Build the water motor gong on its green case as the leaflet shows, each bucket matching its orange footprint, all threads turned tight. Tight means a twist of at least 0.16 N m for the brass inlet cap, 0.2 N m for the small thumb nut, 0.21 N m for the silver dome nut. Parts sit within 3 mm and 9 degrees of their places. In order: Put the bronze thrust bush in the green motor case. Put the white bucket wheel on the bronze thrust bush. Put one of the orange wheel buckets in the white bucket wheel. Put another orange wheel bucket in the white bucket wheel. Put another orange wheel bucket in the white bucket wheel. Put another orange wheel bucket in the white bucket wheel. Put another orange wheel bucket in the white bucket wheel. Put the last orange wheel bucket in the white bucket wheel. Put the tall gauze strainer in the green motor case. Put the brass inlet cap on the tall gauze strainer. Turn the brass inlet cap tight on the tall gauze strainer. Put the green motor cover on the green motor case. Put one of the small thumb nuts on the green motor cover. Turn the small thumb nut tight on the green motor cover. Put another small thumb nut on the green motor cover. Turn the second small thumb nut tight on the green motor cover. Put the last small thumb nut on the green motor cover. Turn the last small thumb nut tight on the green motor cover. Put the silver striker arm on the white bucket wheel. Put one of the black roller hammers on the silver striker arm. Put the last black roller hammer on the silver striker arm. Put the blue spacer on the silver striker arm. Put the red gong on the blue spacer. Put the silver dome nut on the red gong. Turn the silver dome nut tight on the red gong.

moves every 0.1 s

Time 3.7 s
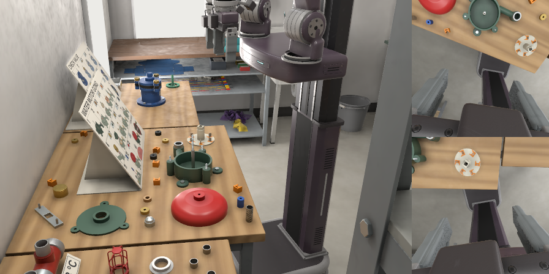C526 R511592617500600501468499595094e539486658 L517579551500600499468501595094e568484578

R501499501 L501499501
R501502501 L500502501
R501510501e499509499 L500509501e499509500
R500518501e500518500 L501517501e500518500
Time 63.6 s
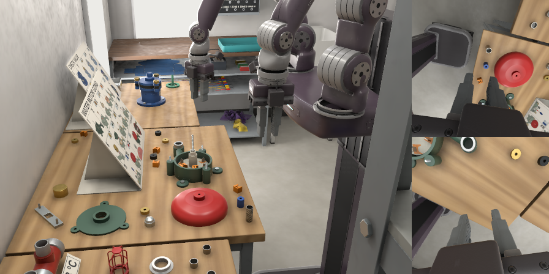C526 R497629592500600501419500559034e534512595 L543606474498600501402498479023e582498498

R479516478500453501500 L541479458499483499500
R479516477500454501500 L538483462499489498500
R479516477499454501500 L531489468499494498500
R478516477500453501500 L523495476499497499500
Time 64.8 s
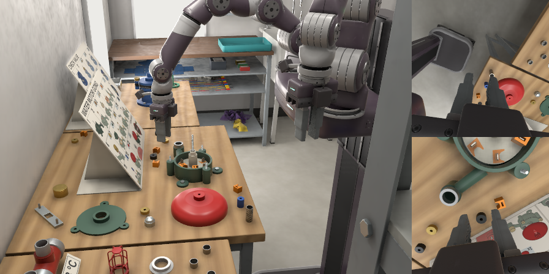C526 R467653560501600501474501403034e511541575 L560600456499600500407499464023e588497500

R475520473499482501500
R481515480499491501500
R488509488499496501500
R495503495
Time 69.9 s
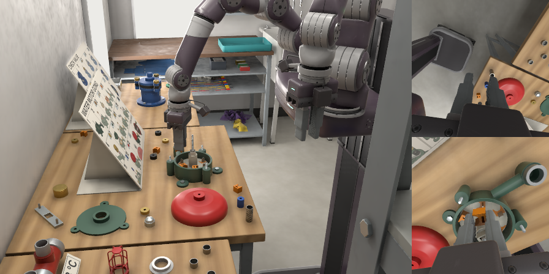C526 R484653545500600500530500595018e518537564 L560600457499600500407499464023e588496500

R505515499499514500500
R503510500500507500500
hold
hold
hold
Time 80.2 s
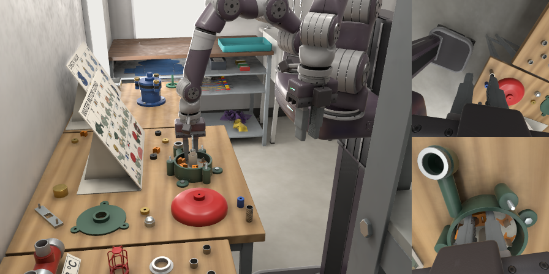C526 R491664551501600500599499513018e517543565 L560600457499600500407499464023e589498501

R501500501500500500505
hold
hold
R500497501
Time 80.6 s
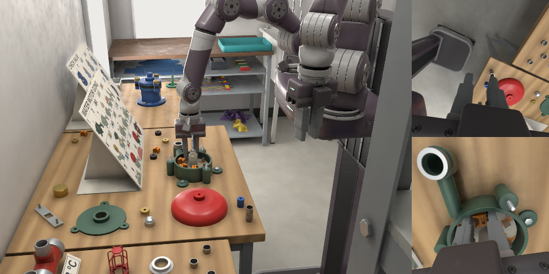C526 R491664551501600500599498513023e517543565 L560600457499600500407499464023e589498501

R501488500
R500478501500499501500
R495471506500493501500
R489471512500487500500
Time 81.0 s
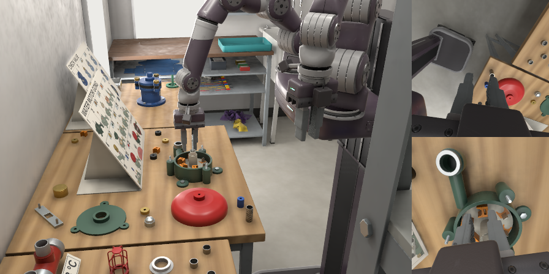C526 R489654552500600500598500519023e519537567 L560600457499600500407499464023e589498501

R480479518500478499500
R473489524500470500500
R469499527500466500500
R469505529501463500500
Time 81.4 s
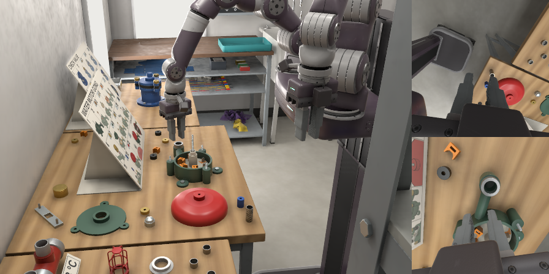C526 R478651562501600500580499560023e516536574 L560600457499600500407499464023e589498501

R469510528501463501500
R471512527500465501500
R473513524500471501500
R477513522501479501500
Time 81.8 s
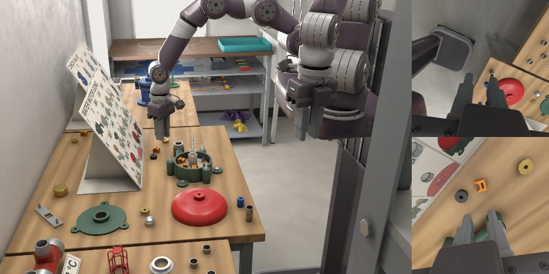C526 R465656573501600500544499590023e509544581 L560600457499600500407499464023e589498501

R481512518501487501500
R487509512500494501500
R493505506
hold
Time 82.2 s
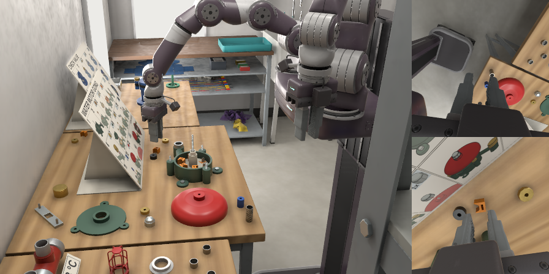C526 R460660577501600500536500593023e505551585 L560600457499600500407499464023e589498501

hold
hold
hold
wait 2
R502499500
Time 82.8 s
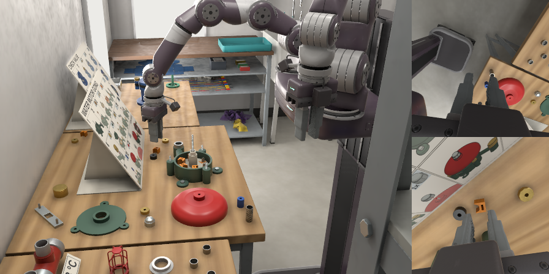C526 R460660577501600500536499593023e505551585 L560600457499600500407499464023e589498501

hold
R501499500
hold
R501500500500500500504
R501506500
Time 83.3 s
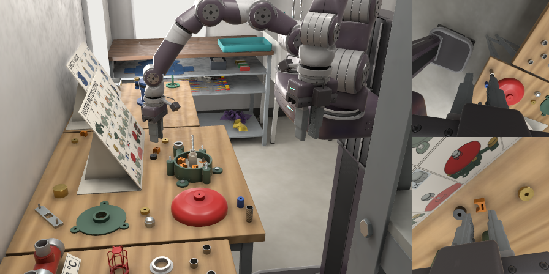C526 R460660577501600500536499593027e505551584 L560600457499600500407499464023e589498501

R501512501
R501517501
R500519500
R501517500
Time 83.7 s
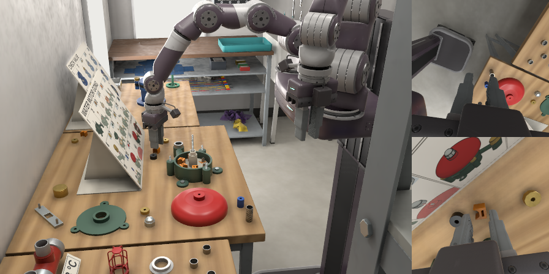C526 R460667577501600500536499593027e504556584 L560600457499600500407499464023e589498501

R501512501
hold
R501501500
R501499500
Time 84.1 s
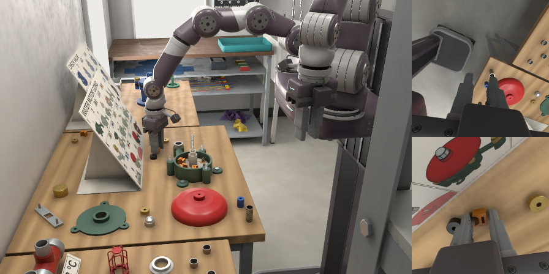C526 R460670577501600500536499593027e503559584 L560600457499600500407499464023e589498501

hold
R501499501500500500473
hold
hold
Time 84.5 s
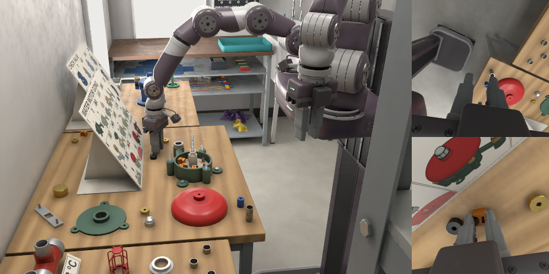C526 R460670577501600500536499593018e503559584 L560600457499600500407499464023e589498501

hold
R501497499
R505488496500498500500
R509478493500495500500
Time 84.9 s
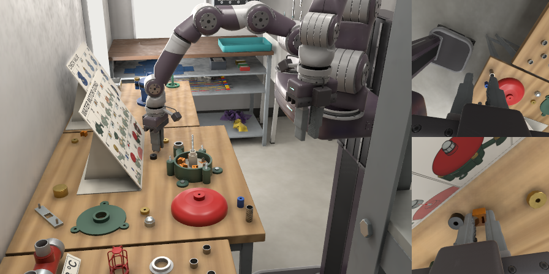C526 R461667576500600500534499594018e504557584 L560600457499600500407499464023e589498501

R515468488500485500500
R519462483500475500500
R520463483500466499500
R519467484500460499500
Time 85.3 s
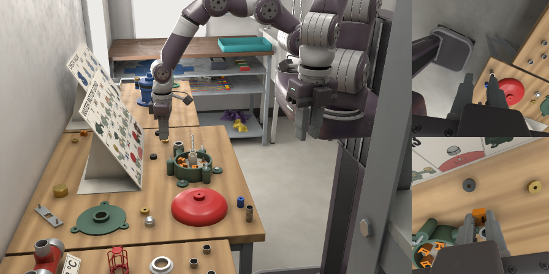C526 R469653569500600500495500600018e510543580 L560600457499600500407499464023e589498501

R518471485500457499500
R518473485500457500500
R518474485500457500500
R518474484501456500500
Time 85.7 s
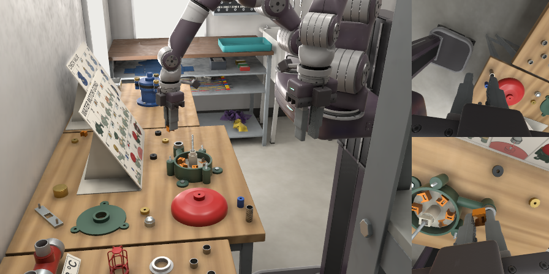C526 R476641563499600500436500577018e518532577 L560600457499600500407499464023e589498501

R519475484501456499500
R520475483500457499500
R520477483500457499500
R521479483500457500500
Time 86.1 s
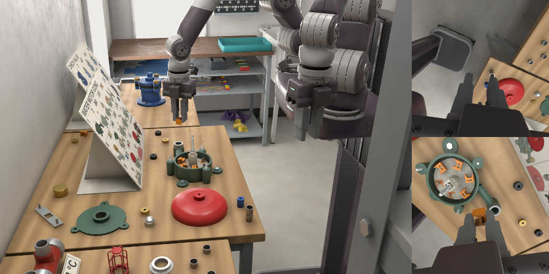C526 R484631555500600500403500522018e526523574 L560600457499600500407499464023e589498501

R522481482500457500500
R523484481500458499500
R524490479500457499500
R524498479500457500500
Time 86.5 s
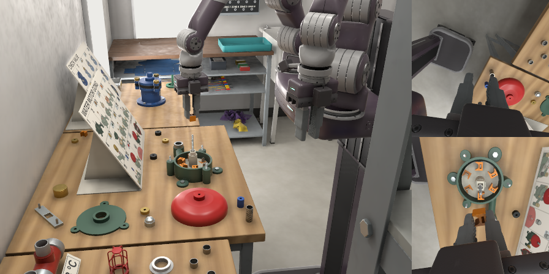C526 R494626547500600501408500460018e533518571 L560600457499600500407499464023e589498501

R522510481500457500500
R519522484500457499500
R514536488500462499500e489517481 Le500501500
R510545493499467500500e484525480
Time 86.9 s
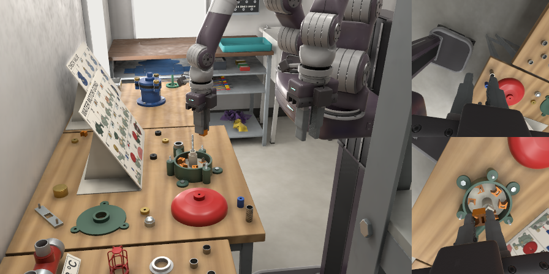C526 R501638540501600502448502415018e533522564 L560600457499600499407499464023e589498501

R505546497499478501500e483529484
R502543499499490501500e485529486
R501534500499497501500
R500524501
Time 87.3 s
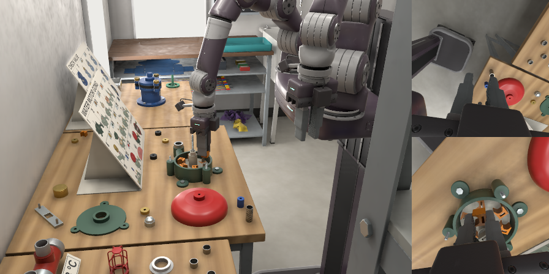C526 R502655539501600501462501408018e527534558 L560600457499600500407499464023e589498502

R500512502
R500504502500500500500
hold
hold
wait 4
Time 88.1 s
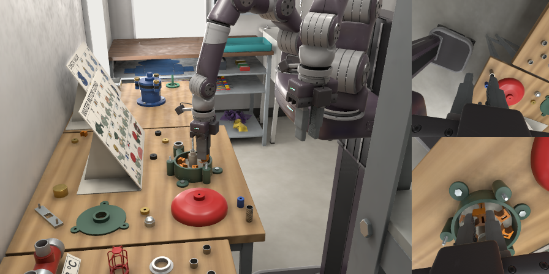C526 R502657539501600501462501408018e525536557 L560600457499600500407499464023e589498501

hold
R501503502
R500508502
R500510502
R500510501
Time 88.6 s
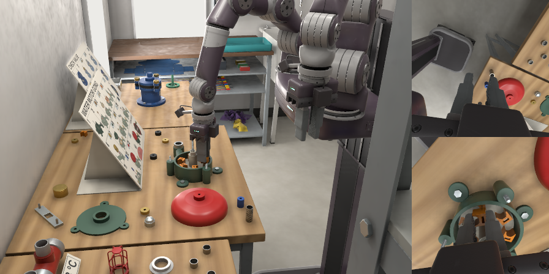C526 R502660540501600501462501408018e524539557 L560600457499600500407499464023e589498501

R501510501
R501510501
R501506501500500501500
hold
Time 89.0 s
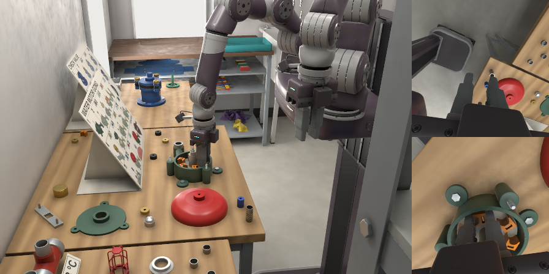C526 R502664540500600501461501408018e523542556 L560600457499600500407499464023e589498502

hold
hold
hold
R501499501500500500510
R501500501500500500505
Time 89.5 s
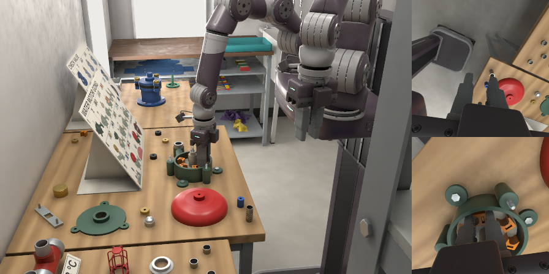C526 R502664540500600501461501408028e523542556 L560600457499600500407499464023e589498501

hold
R500499501
R500492501
R501480502
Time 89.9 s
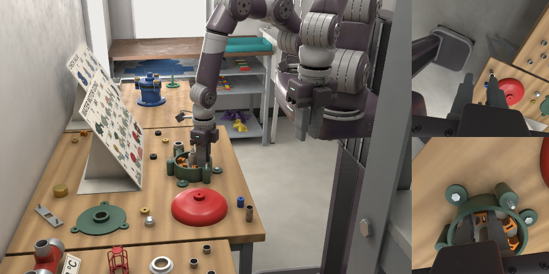C526 R502663540500600501461501408023e523541556 L560600457499600500407499464023e589498501

R506468507500506500500
R512459516500514500500
R517459524499524499500
R519465530499534499500
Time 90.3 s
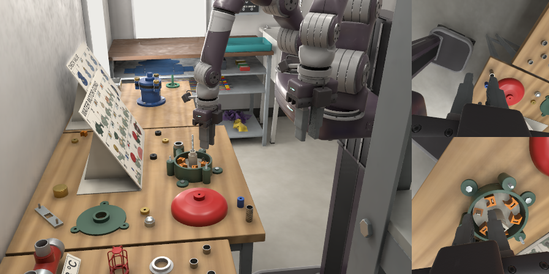C526 R506647545500600500444500417023e530527563 L560600457499600500407499464023e589498501

R518472532499541498500
R515478530499544498500
R513483528499545499500
R511485528500546499500
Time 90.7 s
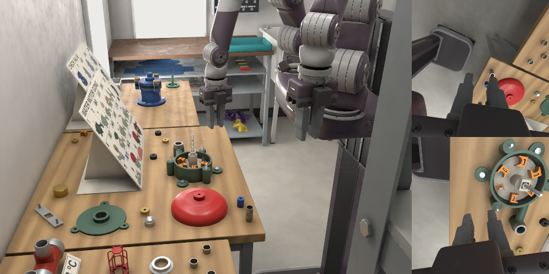C526 R512637558500600498406500465023e536516573 L560600457499600500407499464023e589498501

R509486529499546499500
R508487529499545499500
R507488529499545499500
R504488530499546500500
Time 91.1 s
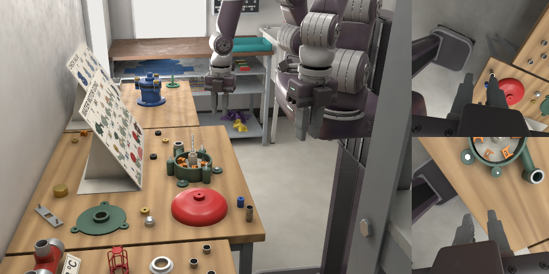C526 R515632570499600496405500532023e541510582 L560600457499600500407499464023e589498501

R502489531500546500500
R501490531500546500500
R499490531500545501500
R497491531500545501500
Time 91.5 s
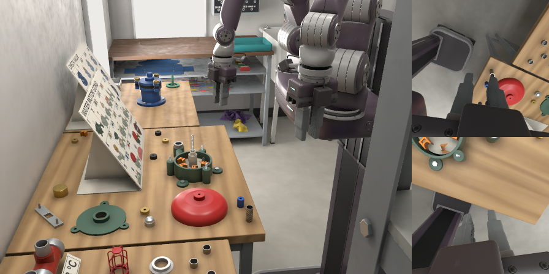C526 R515627582496600497446500584023e546506590 L560600457499600500407499464023e589498501

R495492531500545500500
R493492532500546501500
R491492532500546501500
R489492530500546501500
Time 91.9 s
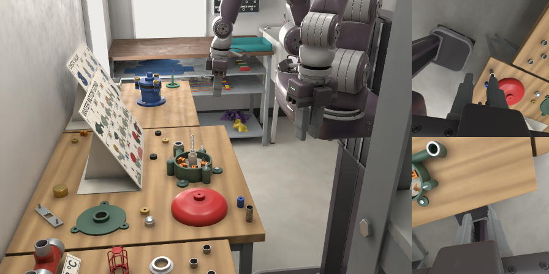C526 R512624595494600500510501600023e548505596 L560600457499600500407499464023e589498501

R487493529501546501500
R485494529501545500500
R483494528501546500500
R482495527501545501500
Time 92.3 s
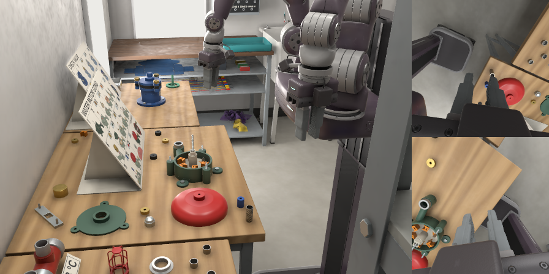C526 R506621607495600505570500572023e546505600 L560600457499600500407499464023e589498501

R480495526502545501500
R478495525501545500500
R473495526501545500500
R469496527501543500500
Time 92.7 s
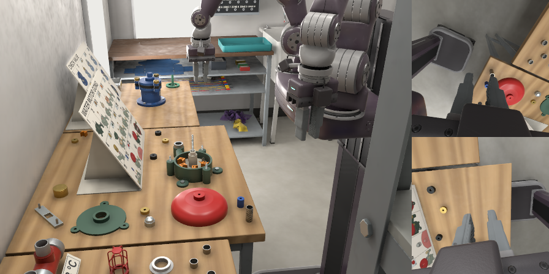C526 R496619618500600508599499514023e540508604 L560600457499600500407499464023e589498501

R464496526502537500500
R462497524501528501500
R465497519501519501500
R473498513501509501500
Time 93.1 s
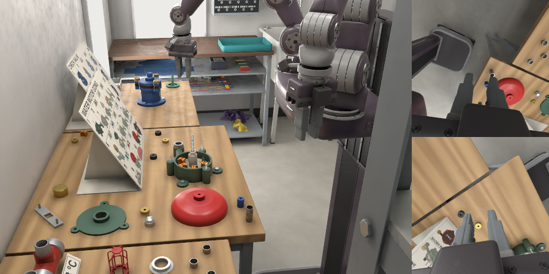C526 R481618628504600509595499470023e530515609 L560600457499600500407499464023e589498502

R483499507501503501500
R493499503
hold
hold
